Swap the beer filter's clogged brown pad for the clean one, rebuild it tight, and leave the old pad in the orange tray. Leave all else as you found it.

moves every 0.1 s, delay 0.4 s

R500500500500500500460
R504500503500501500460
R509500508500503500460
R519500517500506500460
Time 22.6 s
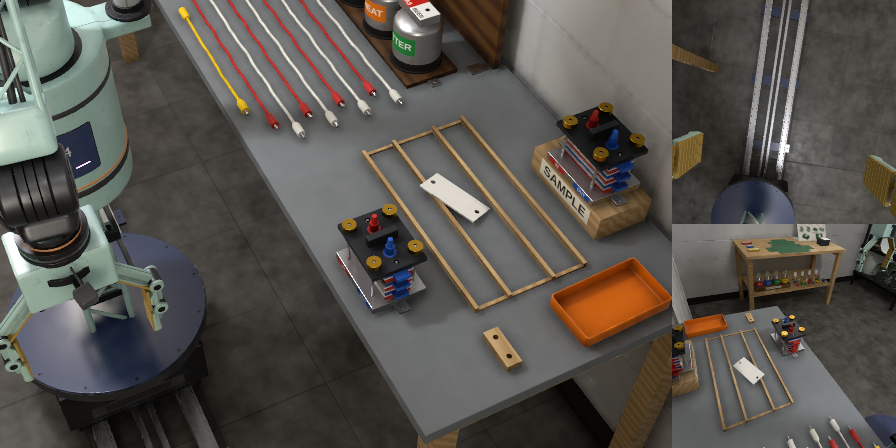C549 R411792447500600500411500455176e389609509

R530500526500509500460
R537500532500511500460
R540500534500512500460
R540500535501512499460
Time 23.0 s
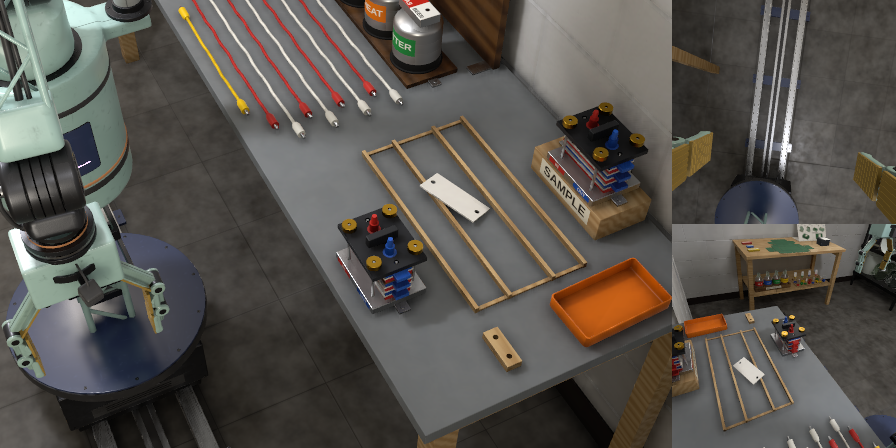C549 R413792450500600500409500458153e391608510

R541499535501512499460
R540500536501513499460
R541500536501513499461
R541500535501512498500
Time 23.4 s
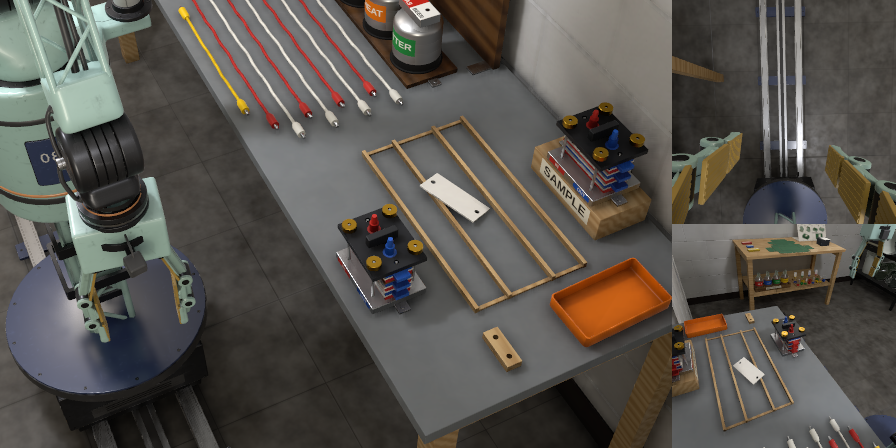C549 R429792463499600499404499473096e400606517

R540500535502512498500
R540500536502512498500
R541500535501512499500
R541500536501513499500
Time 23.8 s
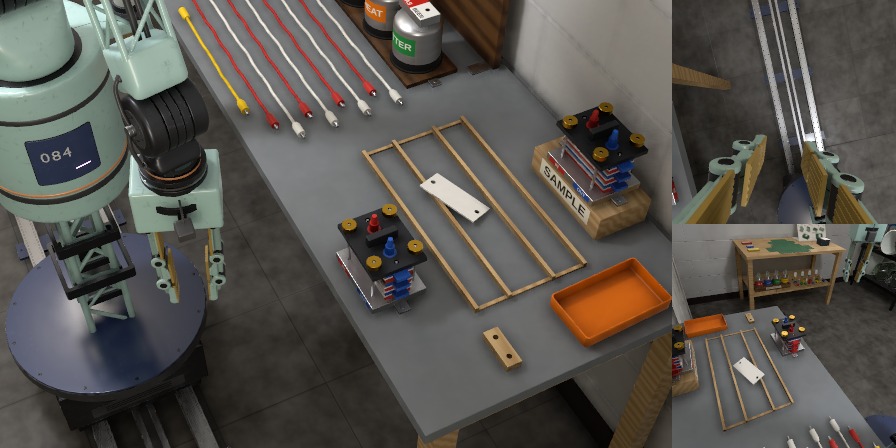C549 R446792478499600499400498492038e411605525

R541500535502513498500
R541500535502512498500
R541500535502512498500
R541501536501513499500
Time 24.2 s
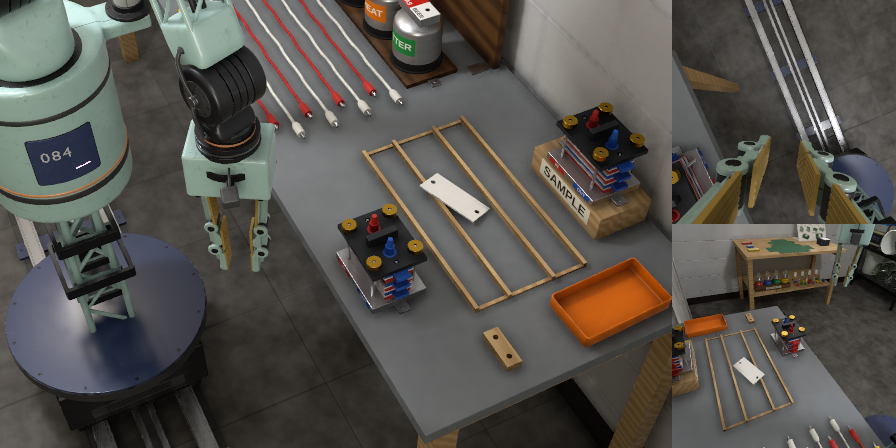C549 R463792493498600498401499510035e422605534

R541501535501513499500
R541501535501512498500
R541500535502512498500
R536506531502512498500
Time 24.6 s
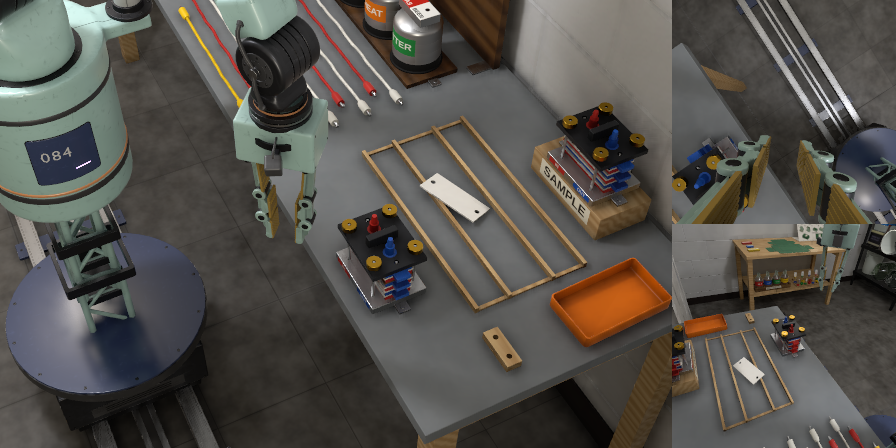C549 R480792507499600499404499529035e432606544

R530515525501512498500
R519520516501510498500
R509519508501507498500
R502513502501504498500
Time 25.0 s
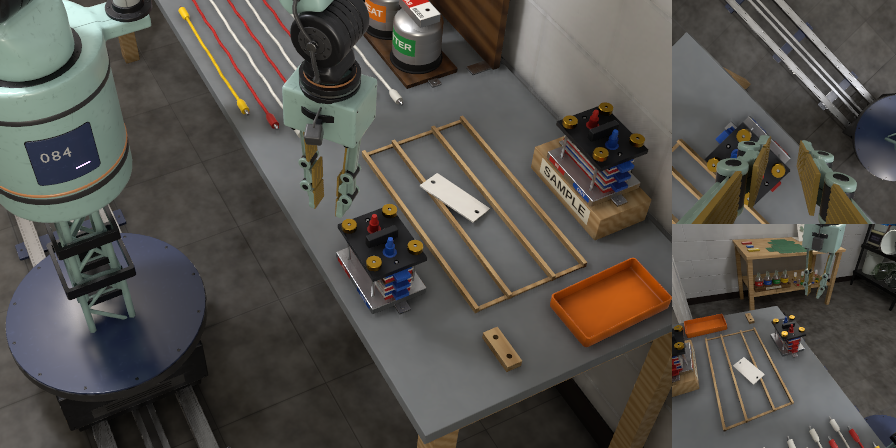C549 R497792522498600499411499546035e442608553

R501506499501502498500
R500500500501501499500
hold
hold
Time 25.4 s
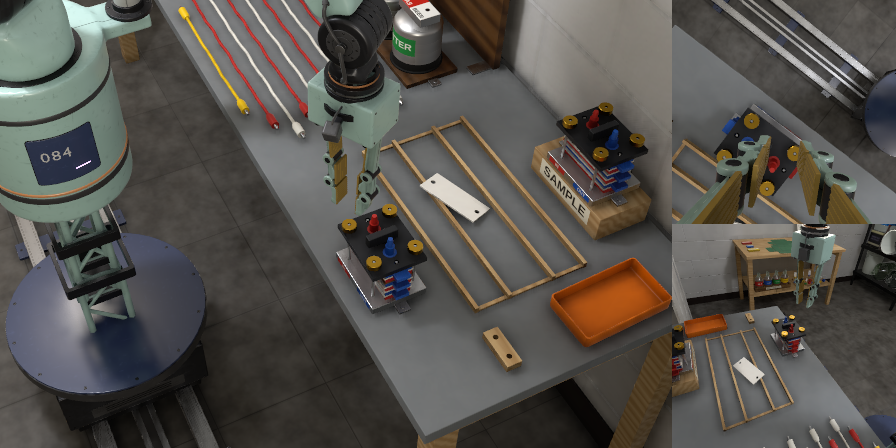C549 R504800528499600499418500557035e451613556

R499503503
R499508509
R499519517
R499532523500499500500
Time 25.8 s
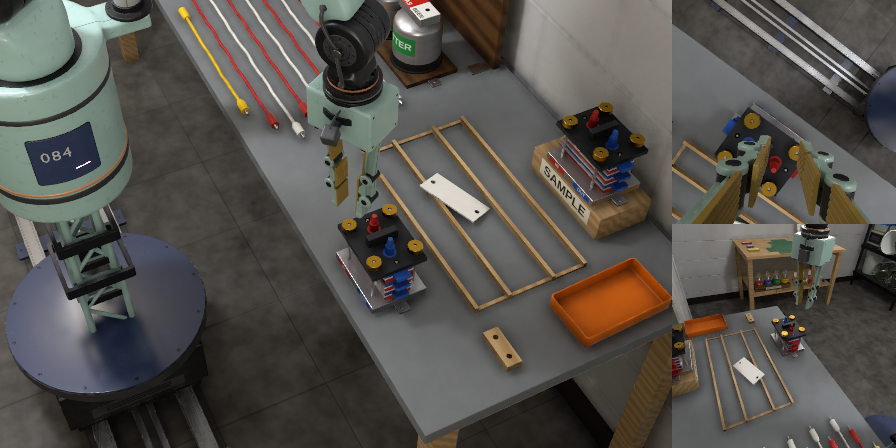C549 R505800528500600500419500558035e451614555

R499543521
R499548514
R499541506
R500529502
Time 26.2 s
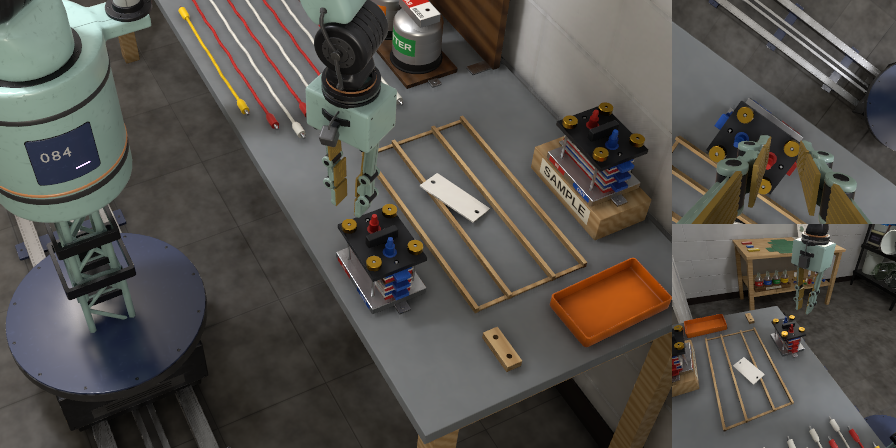C549 R504806533500600500419500558035e454615556

R499514500
R499505500
R500501500
hold
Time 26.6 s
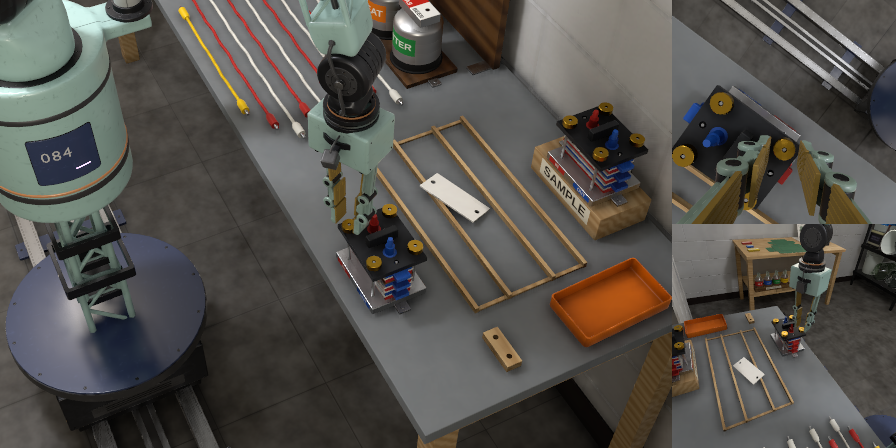C549 R504824538499600500418499558035e467627555

R500500500500500500480
hold
hold
hold
hold
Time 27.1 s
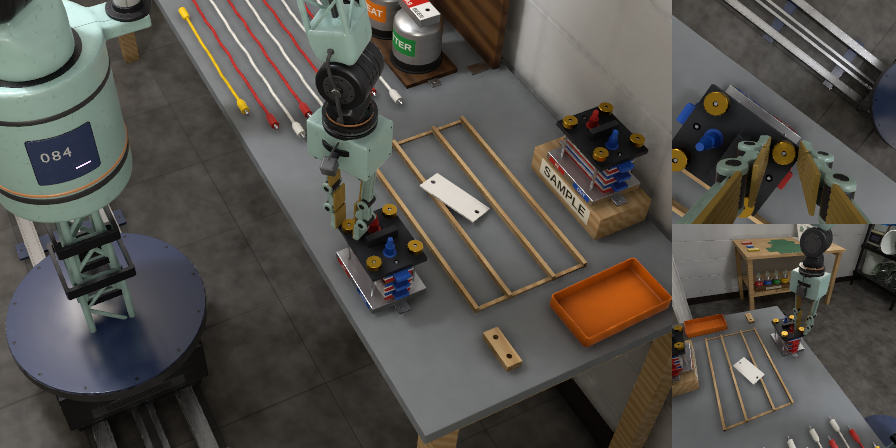C549 R504826538500600500418500557035e469630553

hold
hold
R500500500500489500500
R500500500500473500500
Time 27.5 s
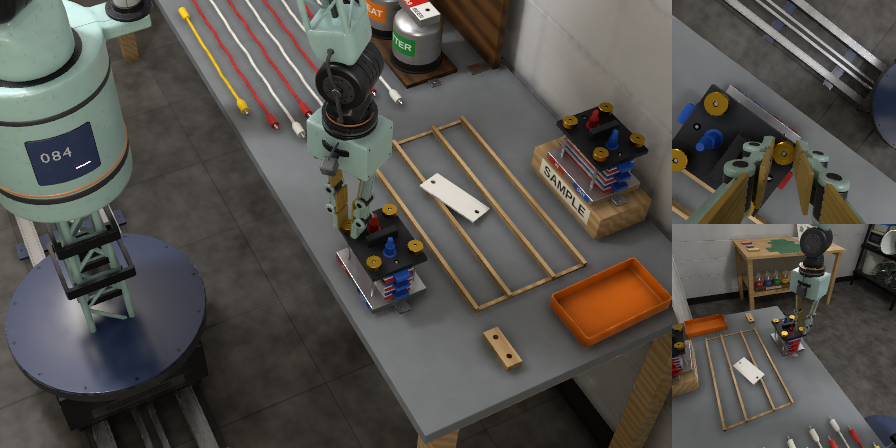C549 R504826538500600500418500558025e469630553

R500500500500462500500
R500500500500458500500
R500500500500458500500
R500500500500459500500
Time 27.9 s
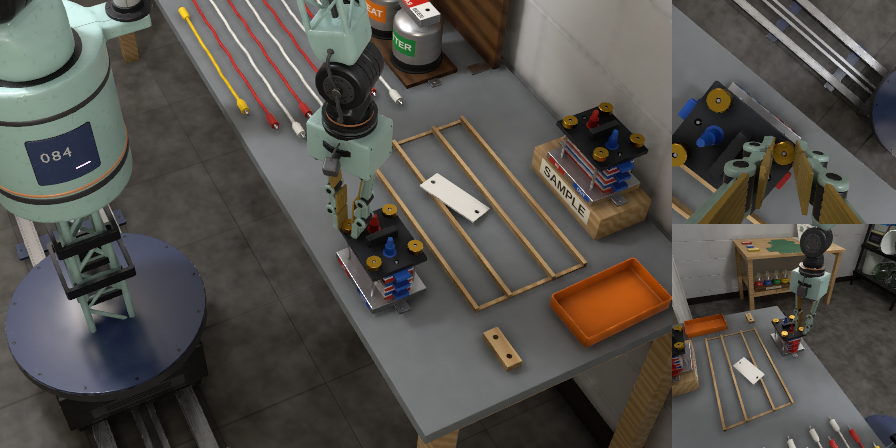C549 R504826538500600500413500549024e469630553

R500500500500459500500
R500500500500459500500
R500500500500459500500
R500500500500459500500
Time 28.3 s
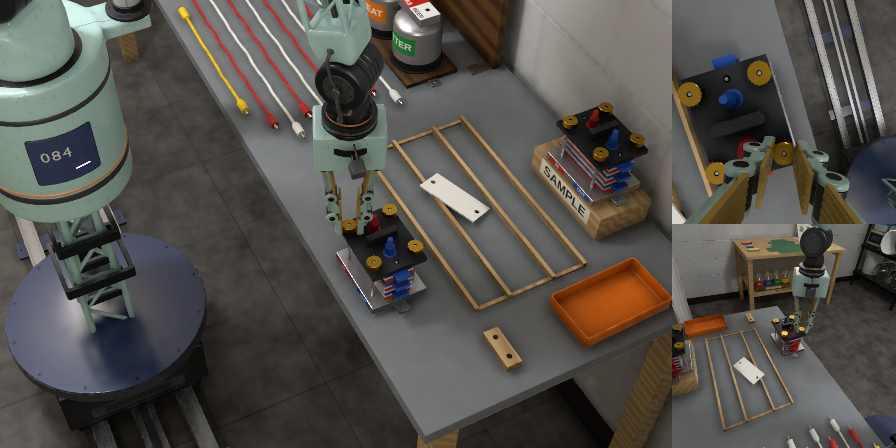C549 R504826538500600500400500490024e469630553

R500500500500459500500
R500500500500459500500
R500500500500459500500
R500500500500459500500
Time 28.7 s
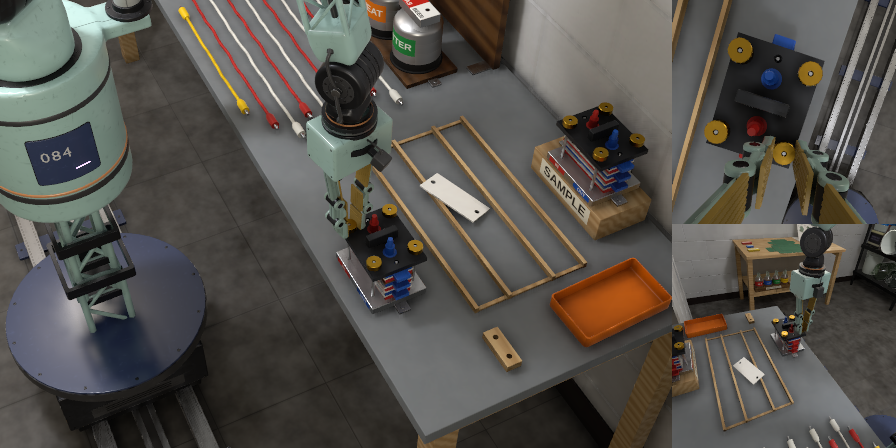C549 R504826538500600500424500435024e469630553

R500500500500459500500
R500500500500459500500
R500500500500467500500
R500500500500483500500
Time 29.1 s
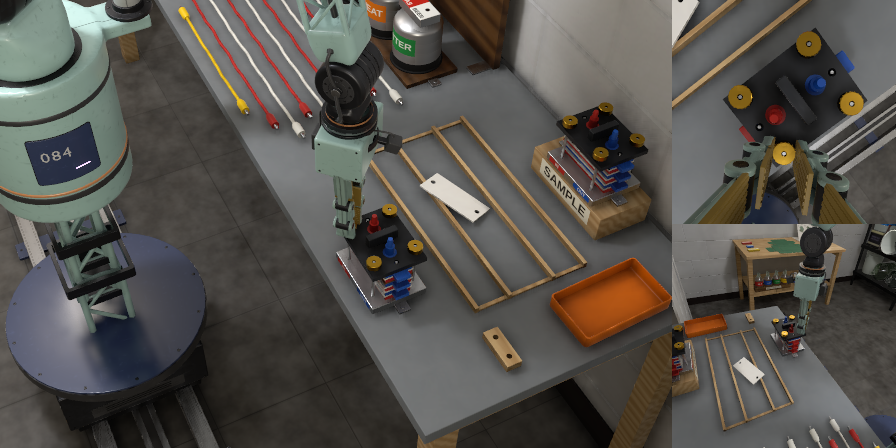C549 R504826538500600500475500403024e469630553

R500500500500495500500
hold
hold
R500500500500500500510
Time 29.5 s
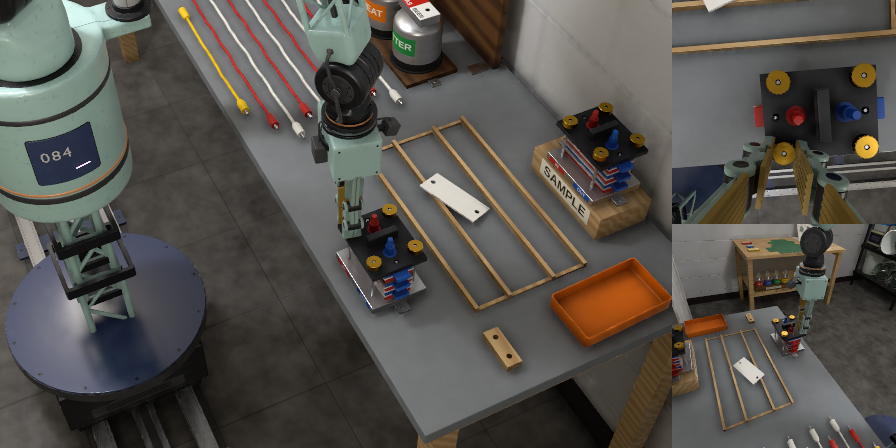C549 R504826538500600500526500403024e469630553

R500500500500500500504
hold
hold
R495500500
R485500501
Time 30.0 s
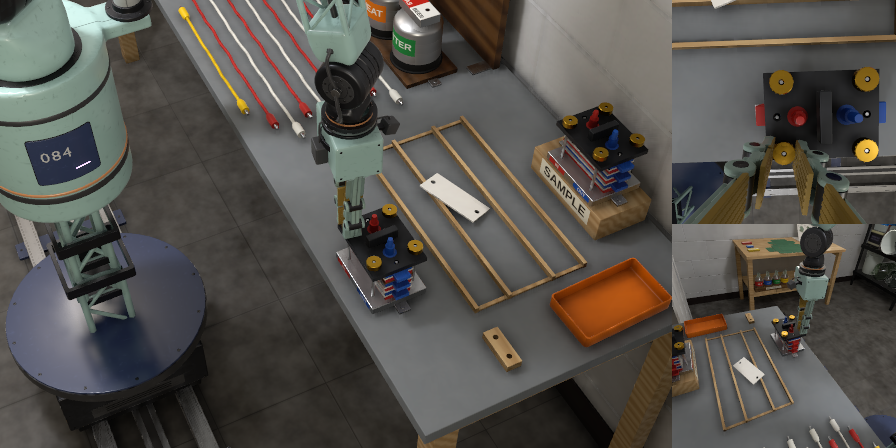C549 R504826538500600500528500404024e469630553

R489500503
R511500508
R527500509
R523500500
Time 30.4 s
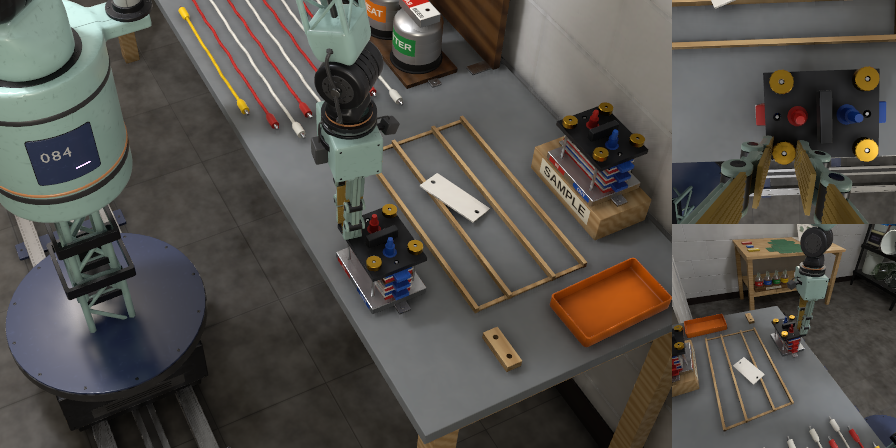C549 R503826538500600500528500404029e469630553

R501500491
R477499487
R469499490
R478499499
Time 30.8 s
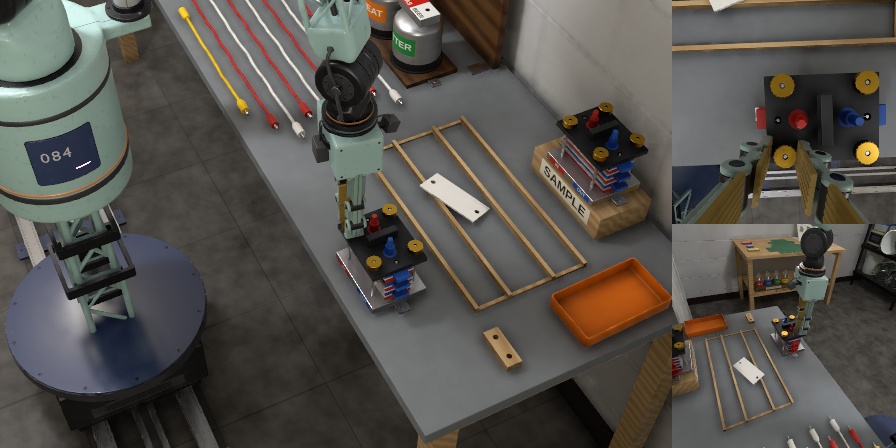C549 R506826539500600499527499404030e470630555

R499500509
R523500514
R531500509
R522500501
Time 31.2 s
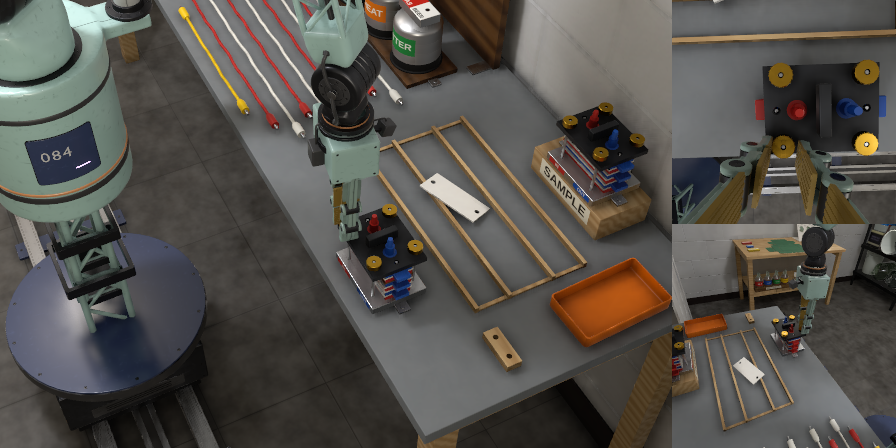C549 R500826537500600500528500404029e467629551

R501501491
R478500486
R469500490
R477500499
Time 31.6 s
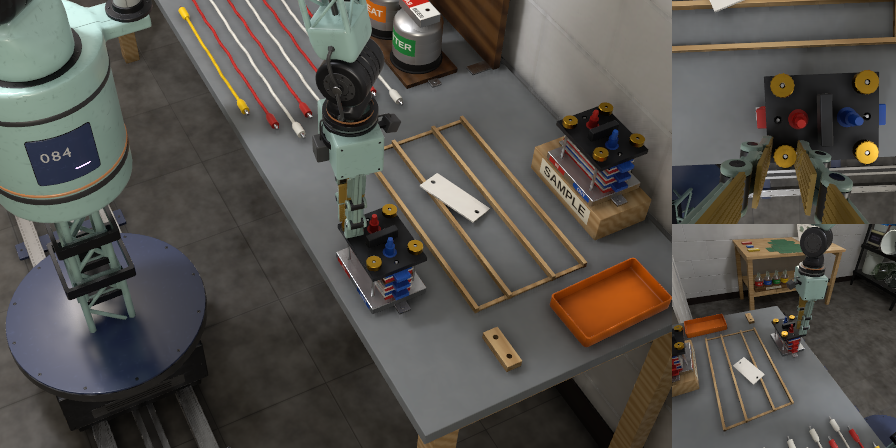C549 R506826539500600499527499404030e470630555

R499500509
R523500514
R532500509
R523500501
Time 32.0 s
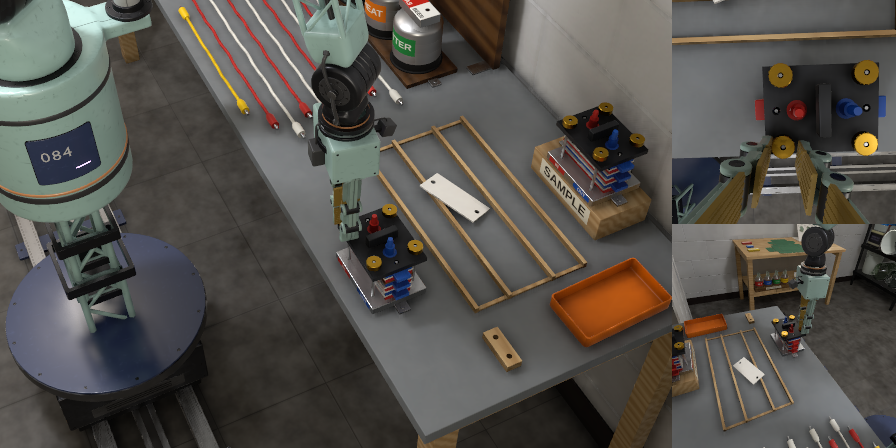C549 R500826537500600500528500404029e467629551

R501500491
R477499486
R474499490
R493499499
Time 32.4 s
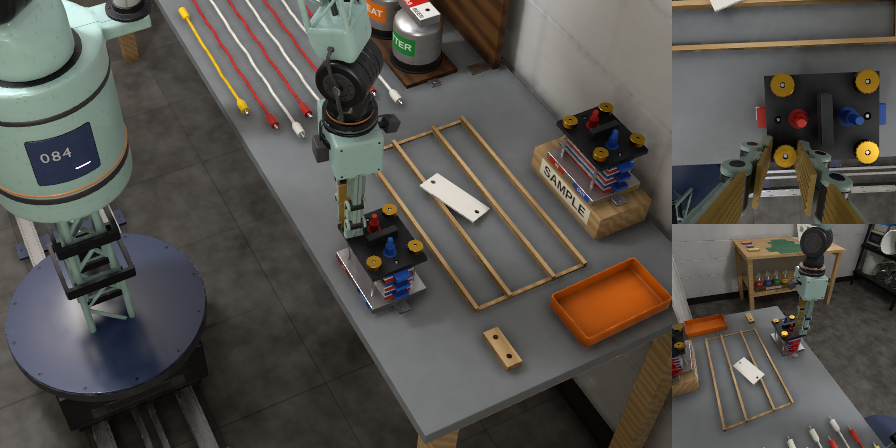C549 R506826539500600499527499404030e470630555

R510500506
R511500505
hold
hold
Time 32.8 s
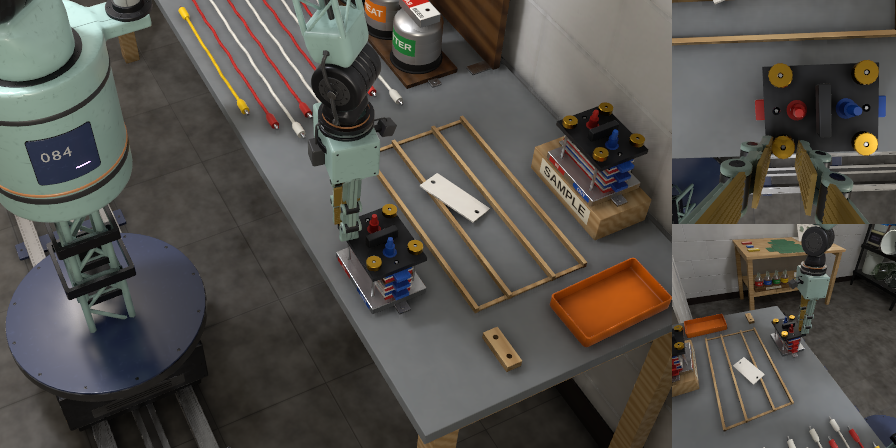C549 R501826537500600501528500404030e467629552

R500493500500500500506
R500483500500502500500
R500471500500512500500
R501465501500522500500
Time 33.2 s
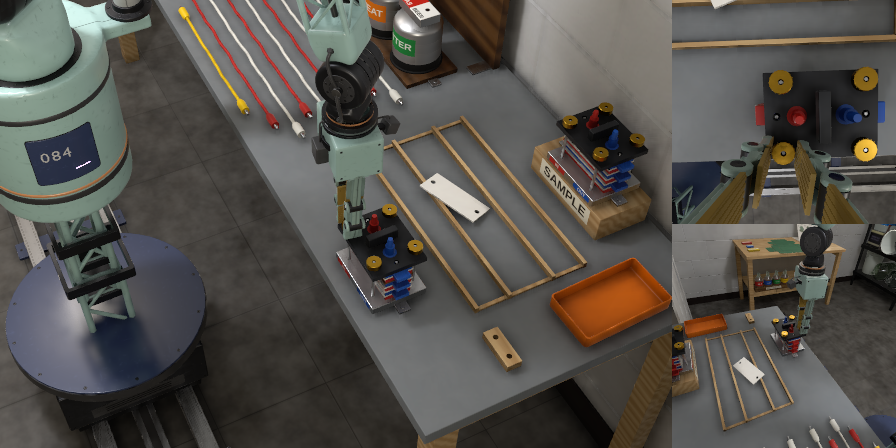C549 R504826538500600500528500404029e469630553

R502462501500529500500
R504463502500532500500
R507467503501533501500
R511473505501533501500
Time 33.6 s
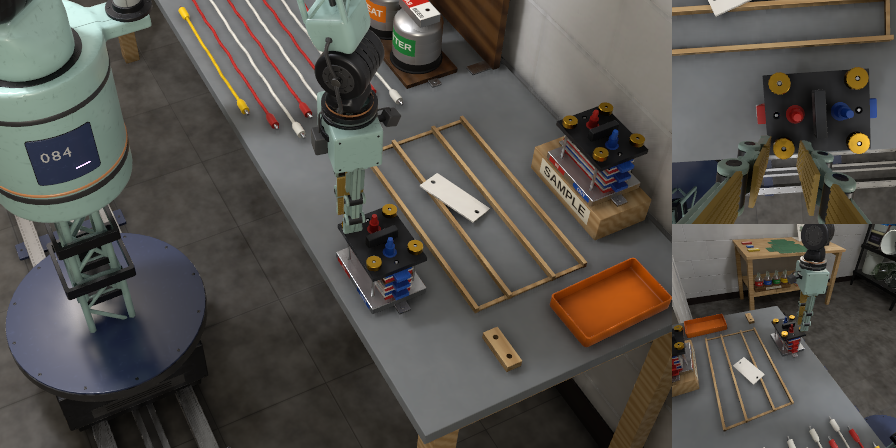C549 R504819538500600500521500402035e464625555

R514481506501533501500
R516487508500533500500
R519493509500532500500
R520499511500532500500
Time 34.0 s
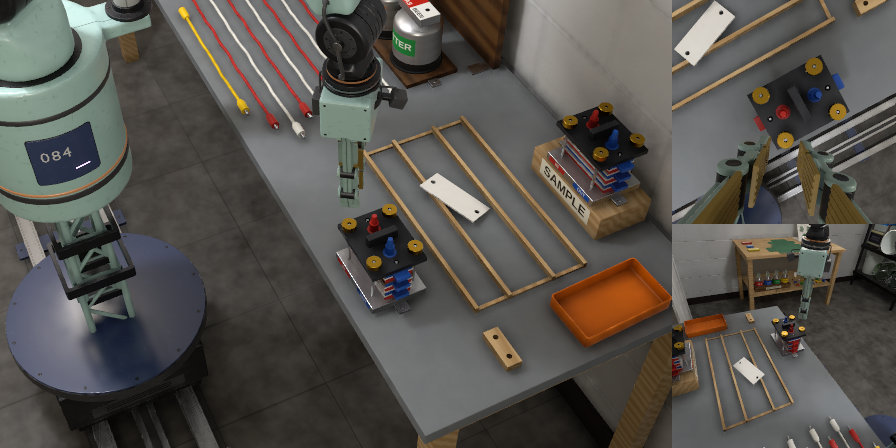C549 R505804539501600500476500403035e455614561

R520506509501532500500
R518512508501533499500
R515519507500533499500
R511525506500533499500
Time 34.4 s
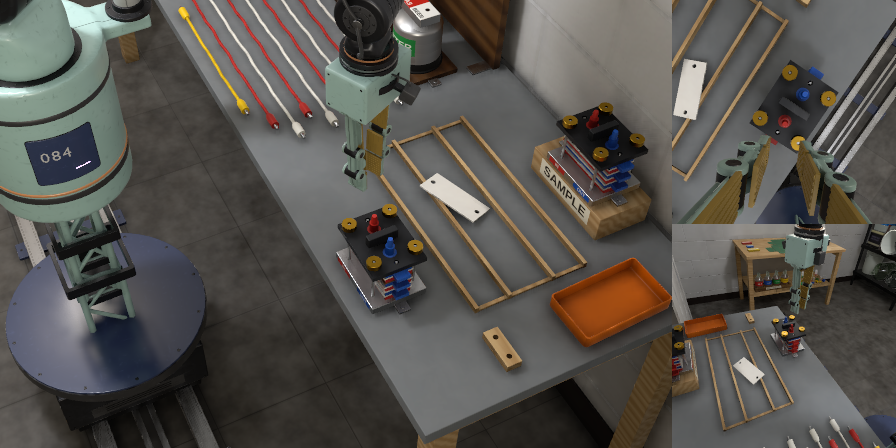C549 R512797542500600500433500425035e454612565

R508531504500532499500
R505536502500532499500
R504539502500531499500
R502537501500527499500
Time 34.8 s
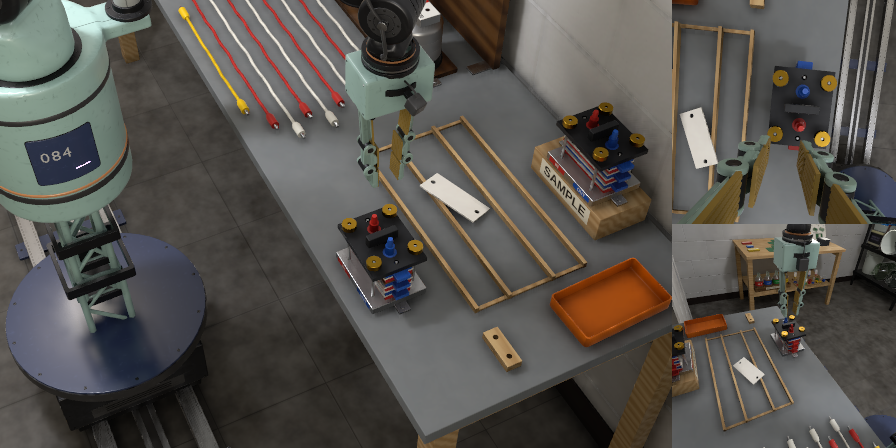C549 R519802546499600500406499465035e461618566

R500530500500516499500
R499521500
R499510500
R500503500500500499500
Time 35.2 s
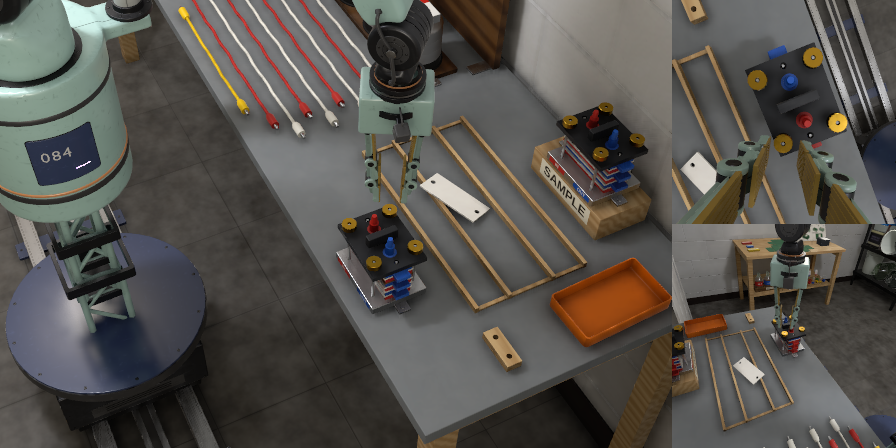C549 R522817547499600500401499512035e471628564

hold
hold
R500500500500500500480
hold
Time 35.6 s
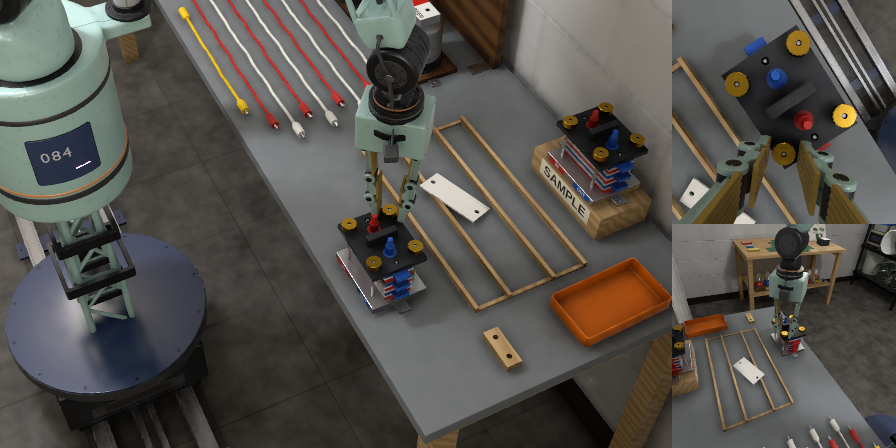C549 R522827547499600500403499526035e476634562

hold
hold
hold
hold
R500500500500497500500
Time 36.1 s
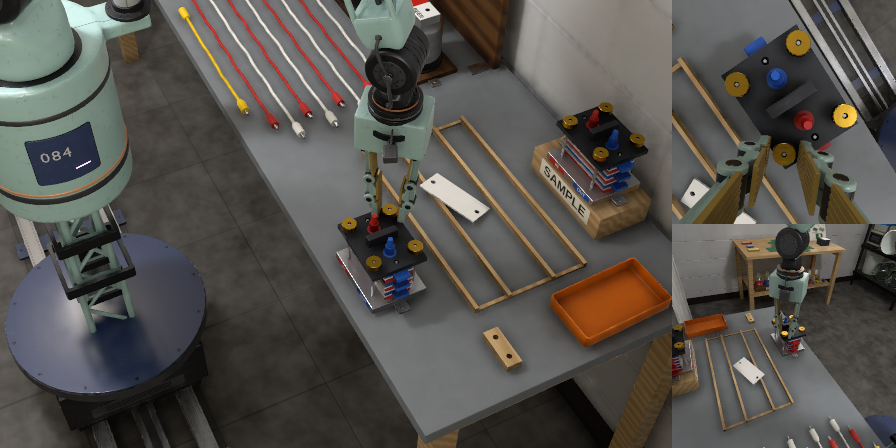C549 R522826547500600500404500526035e476634562

R500500500500483500500
R500500500500467500500
R500500500500459500500
R500500500500459500500
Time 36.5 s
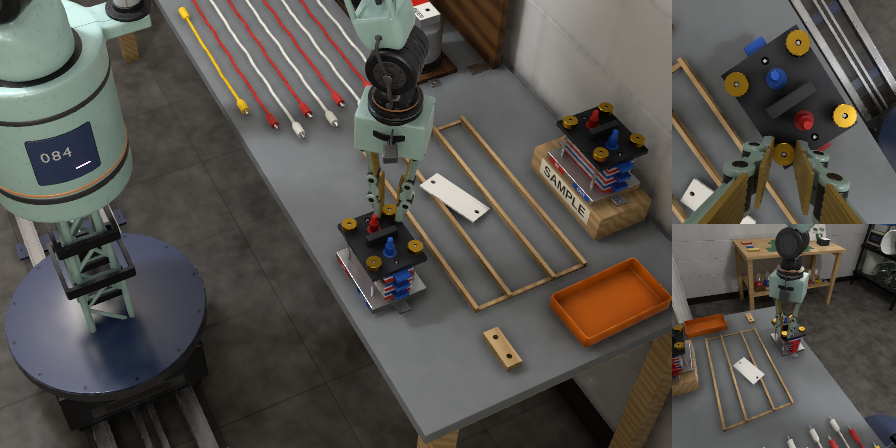C549 R522826547500600500404500526025e476634562

R500500500500459500500
R500500500500458500500
R500500500500458500500
R500500500500458499500
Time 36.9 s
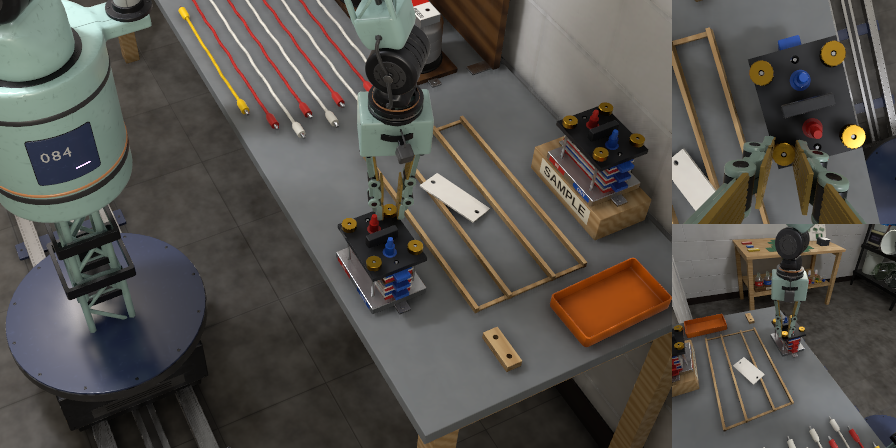C549 R522826547500600500401500487024e476634562

R500500500500459499500
R500500500500459500500
R500500500500459500500
R500500500500459500500
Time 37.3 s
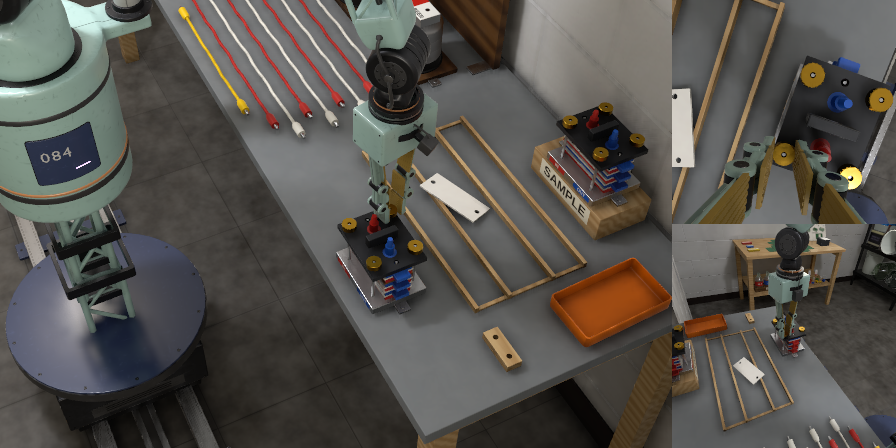C549 R522826547500600500426500433024e476634562

R500500500500459500500
R500500500500459500500
R500500500500459500500
R500500500500460500500
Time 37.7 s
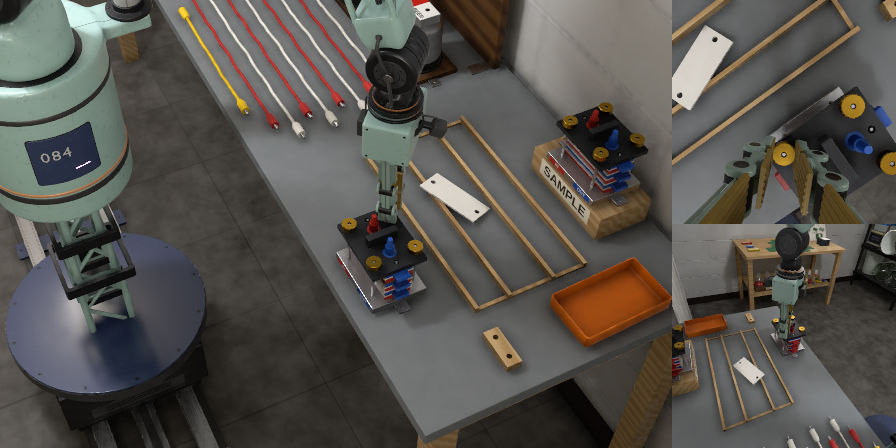C549 R522826547500600500477500403024e476634562

R500500500500472500500
hold
R500500499500498500500
hold
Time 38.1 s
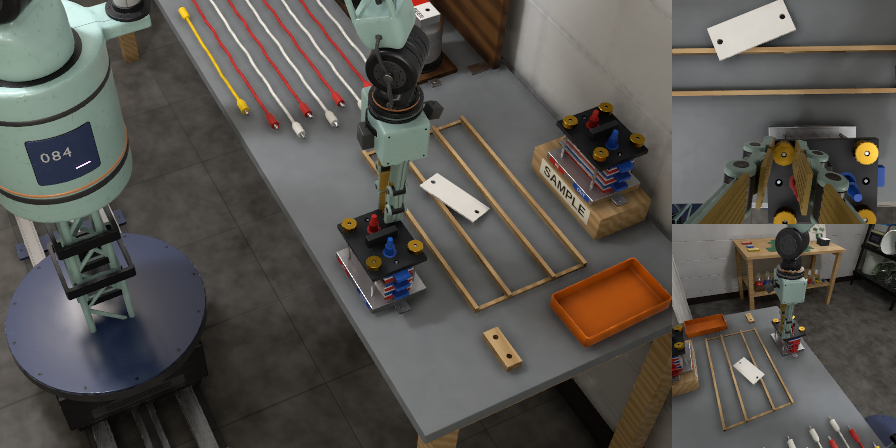C549 R522826547500600500537500407024e476634562

hold
R500500500500500500510
R500500500500500500505
hold
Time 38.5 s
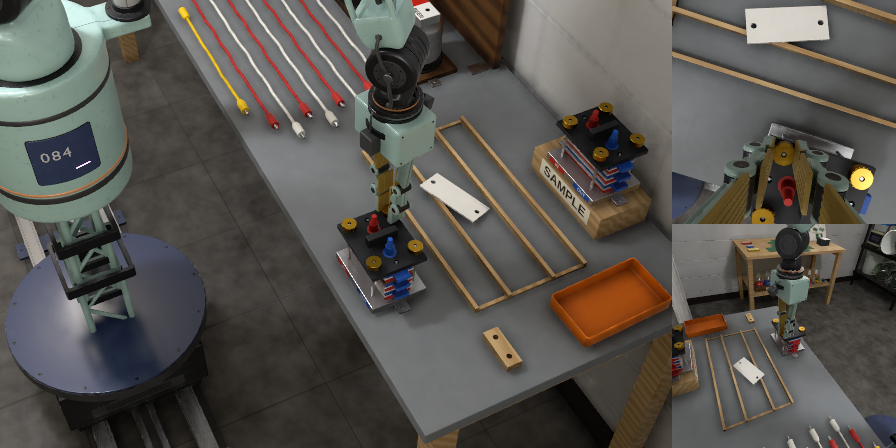C549 R522826547500600500559500419024e476634562

hold
R499500500
R493500498
R486499497
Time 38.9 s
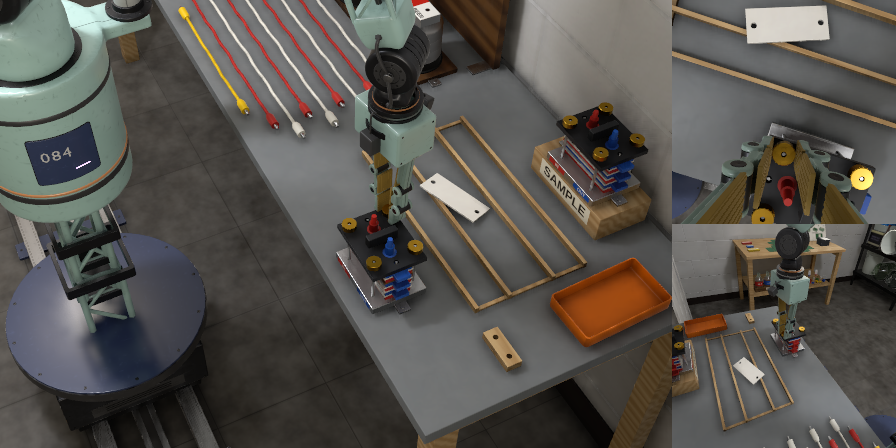C549 R522826547500600500559500419031e476634562

R498499506
R517500518
R524500515
R516500502
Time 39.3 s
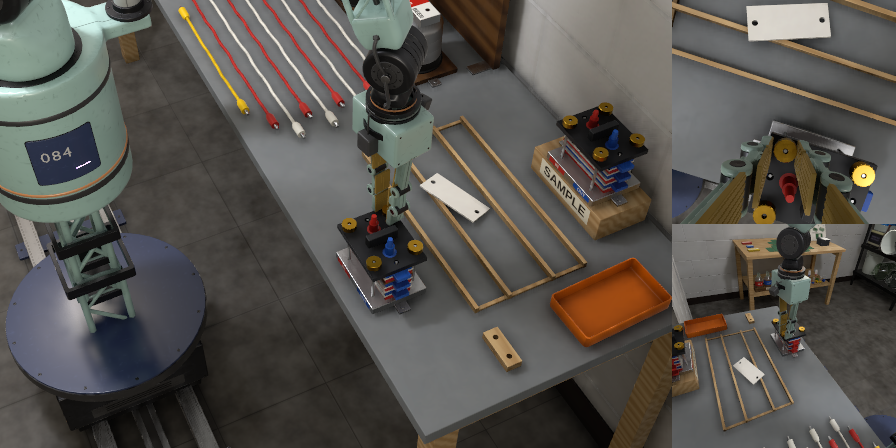C549 R520826547500600500559500419029e476634562

R495500485
R477500477
R475500484
R484500499
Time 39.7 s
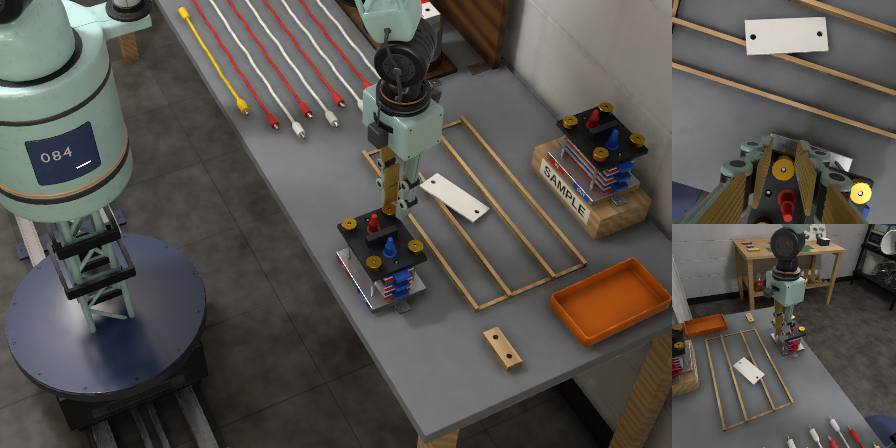C549 R526826550500600500559500419029e477635565

R505500515
R523500523
R525500517
R515500502
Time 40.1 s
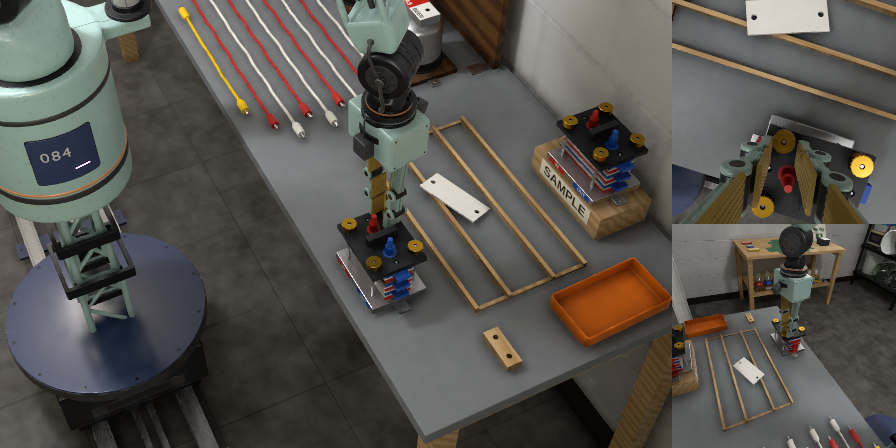C549 R519826544500600501559501419029e475634560

R495500485
R478500477
R475500484
R484500498
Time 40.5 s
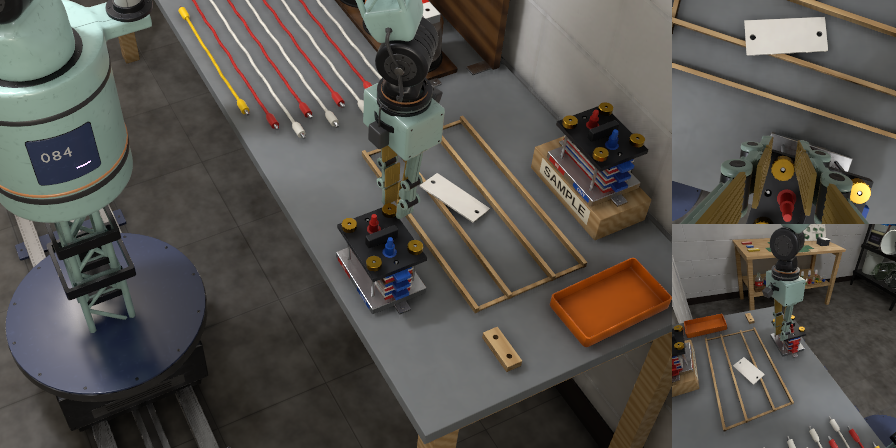C549 R526826550499600500559500419029e477635565

R505500515
R523500523
R525500516
R515500501
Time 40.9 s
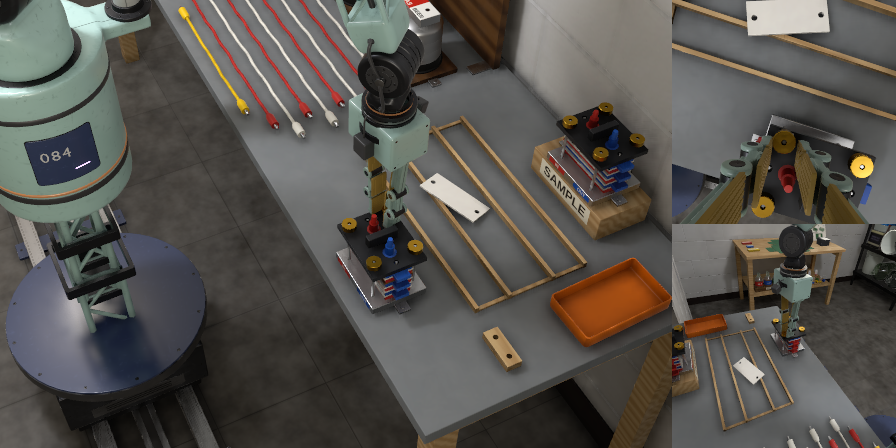C549 R519826545500600501559501419029e475633560

R495500486
R477500478
R475500483
R484500498
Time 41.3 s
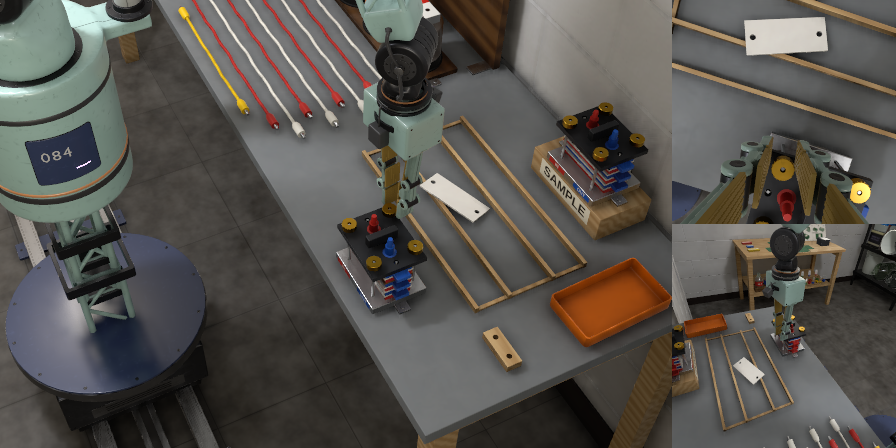C549 R526826550499600500559500419029e477634565

R505500515
R523500523
R525500516
R516500502
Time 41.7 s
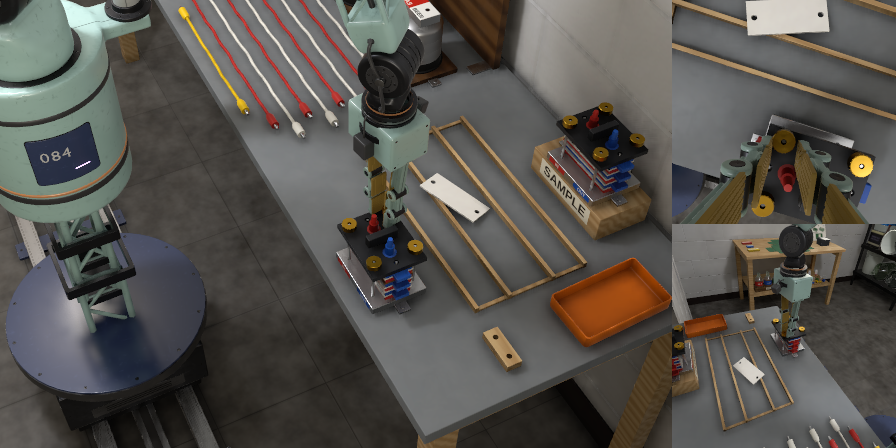C549 R519826544500600501559501419029e475633560

R495500485
R477500477
R474500484
R484500499
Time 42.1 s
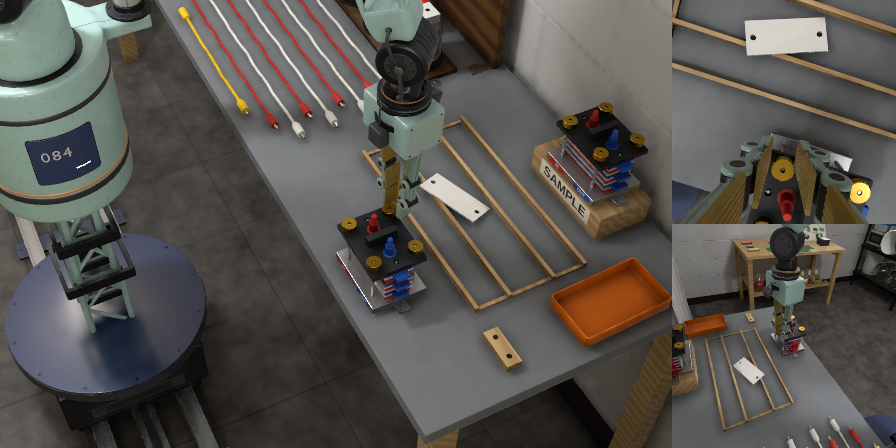C549 R526826550499600500559500419029e477634565

R505500515
R523500522
R525500516
R516500502
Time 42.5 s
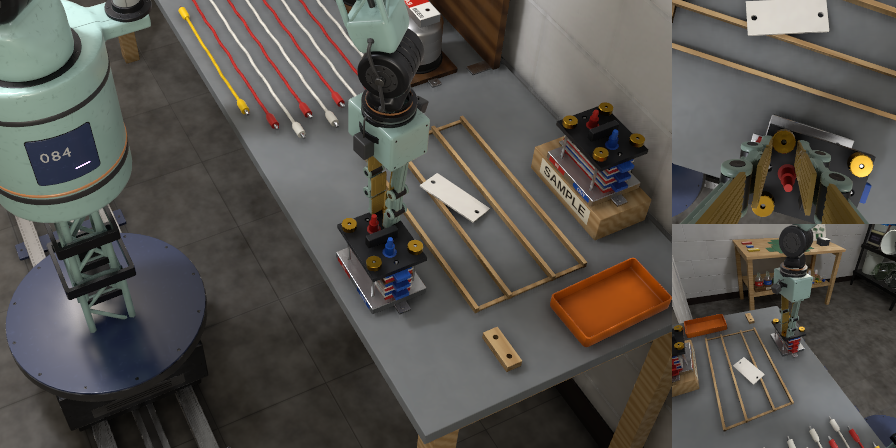C549 R519826544500600501559501419029e475633560

R495500485
R477500477
R474500484
R484500499
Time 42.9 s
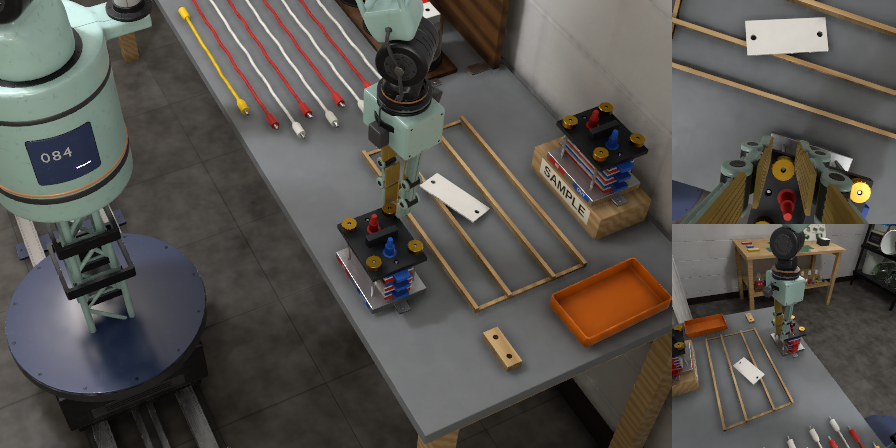C549 R526826550499600500559500419029e477634565

R505500515
R523500522
R525500516
R516501502
